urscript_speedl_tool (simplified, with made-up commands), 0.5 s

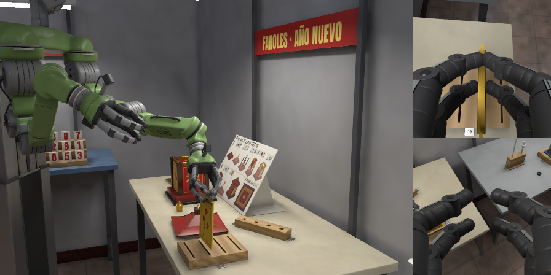R -172 142 944, 85 50 -14, -16 0 -99, 18, tips 18 -17 147, 18 17 146, -18 17 146, -18 -17 147. L 0 372 1151, 19 70 -69, -94 -6 -33, 0, tips 18 6 144, 18 -5 144, -18 -10 147, -18 10 147. Base. Camera 576, 0 17 99, 100 2 0

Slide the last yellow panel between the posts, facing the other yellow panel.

right: speedl(in_tool([0.000, 0.000, 0.000, 0.00, 0.00, 0.00]), a=5)
right: rq_move(219)
right: set_thumb([0.000, 0.000, 0.000])
right: set_index([0.000, 0.000, 0.000])
right: set_middle([0.000, 0.000, 0.000])
right: set_ring([0.000, 0.000, 0.000])
left: speedl(in_tool([-0.008, -0.019, -0.102, 0.00, 0.00, 0.00]), a=5)
left: rq_move(255)
left: set_thumb([0.000, 0.033, 0.017])
left: set_index([0.000, -0.046, 0.027])
left: set_middle([0.000, -0.042, 0.027])
left: set_ring([0.000, 0.044, 0.029])
set_base([0.000, 0.000, 0.000])
